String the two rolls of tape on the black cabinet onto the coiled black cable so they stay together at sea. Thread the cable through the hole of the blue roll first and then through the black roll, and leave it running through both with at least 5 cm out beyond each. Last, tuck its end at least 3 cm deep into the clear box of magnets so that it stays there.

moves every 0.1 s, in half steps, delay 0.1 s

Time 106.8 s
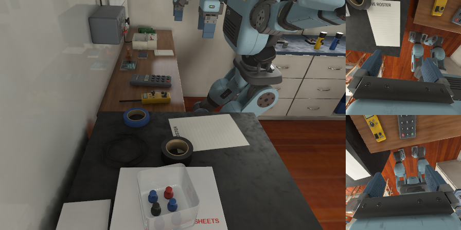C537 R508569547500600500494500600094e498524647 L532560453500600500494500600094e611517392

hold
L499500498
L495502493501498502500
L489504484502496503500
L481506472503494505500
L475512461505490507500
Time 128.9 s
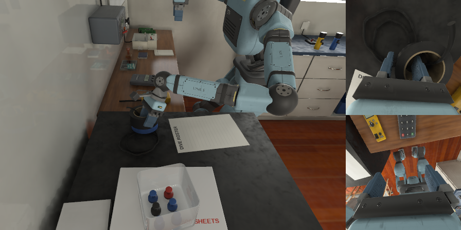C537 R508569547500600500494500600094e498524647 L479639416463588471454510588044e589591394

hold
hold
hold
L503488500
L507474503
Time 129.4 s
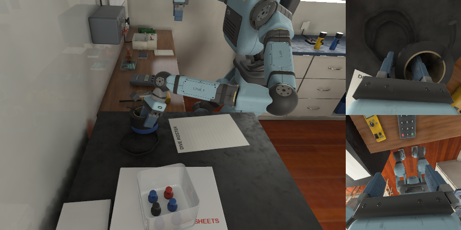C537 R508569547500600500494500600094e498524647 L479639416463589472454510589044e589591394

L512458506
L511446509
L500448514501494502500
L486458525502488503500
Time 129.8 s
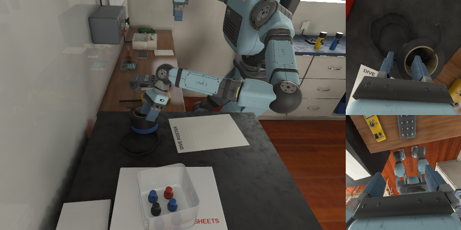C537 R508569547500600500494500600094e498524647 L481630417463588471454510588044e591587393

L470466531505484504500
L461470535506480505500
L458472537506478505500
L459472536505478504500
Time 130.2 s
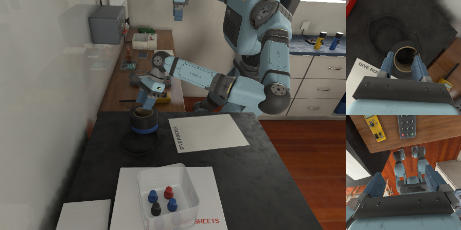C537 R508569547500600500494500600094e498524647 L475622424464588470444505583044e583592396

L468478527503484505500
L478486518502490503500
L490492510501494502500
hold
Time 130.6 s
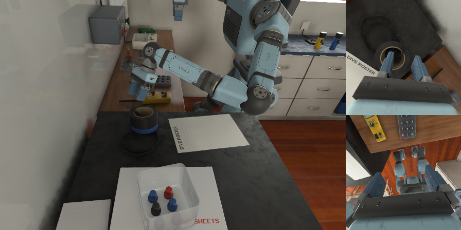C537 R508569547500600500494500600094e498524647 L468617430465588468434501575044e572597402

hold
hold
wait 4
L497512492492486506496
L491522487485470513491
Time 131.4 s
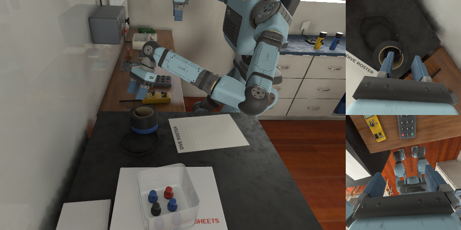C537 R508569547500600500494500600094e498524647 L468617430465588468433500574044e572597402

L487530485478456518500
L487534482474452518500e473526528
L487534482482466513500e482518520
L489528481492486506500
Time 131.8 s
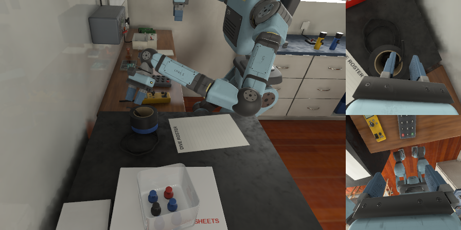C537 R508569547500600500494500600094e498524647 L465623427468577445414501551035e568603407

L493522483497496502500
L495516486498498501465
L497510492500500500500
hold
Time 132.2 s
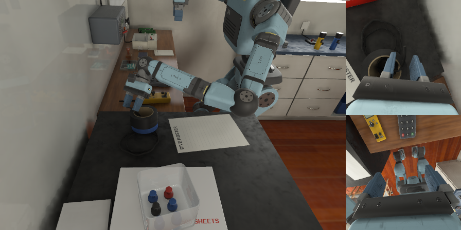C537 R508569547500600500494500600094e498524647 L463628423470574440410500544027e567604408

hold
hold
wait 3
L498498501
hold
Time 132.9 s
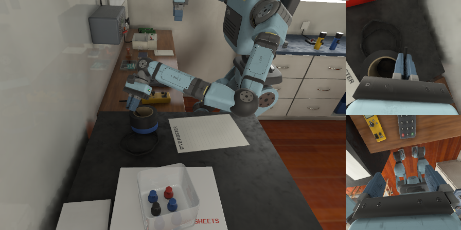C537 R508569547500600500494500600094e498524647 L463629423470574440411500545005e567604408

hold
hold
L499490496
L496480488
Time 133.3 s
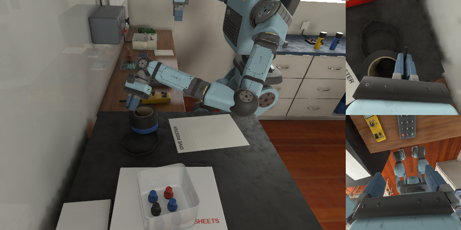C537 R508569547500600500494500600094e498524647 L463628423470574440411500545005e567604408

L494470477
L494462470
L495458465502494503500
L496460459505486504500
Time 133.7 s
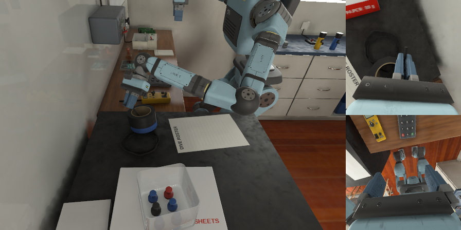C537 R508569547500600500494500600094e498524647 L462621417470574440410500544005e567601407

L497462453509476506500
L498466452513466508500
L499468450514462510500e486488500
L498468448514464510500
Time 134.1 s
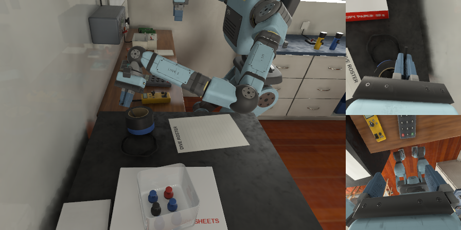C537 R508569547500600500494500600094e498524647 L461613407479578441403492524005e565599406

L499468450514464510500
L500470454514466510500
L498476465510474508500
L498484477505484504540
